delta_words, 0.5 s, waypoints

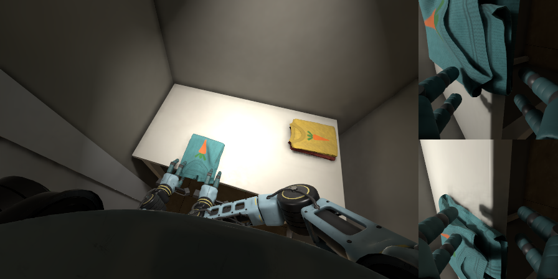R 19 714 203, 24 58 78, -17 82 -55, 67, tips 19 -42 131, 19 42 131, -19 42 131, -19 -42 131. L -134 714 250, 24 57 78, -17 82 -55, 67, tips 19 42 131, 19 -41 132, -19 -41 131, -19 41 131. Base. Camera 719, 0 87 50, 100 0 0

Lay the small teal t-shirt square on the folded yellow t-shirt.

R right 1 down 1 away 2 tipaway 0 close 9t500506500i500492500m500491500r500509500 L right 1 away 2 tipaway 0 close 7t500495499i500508499m500509499r500491499 B500500500
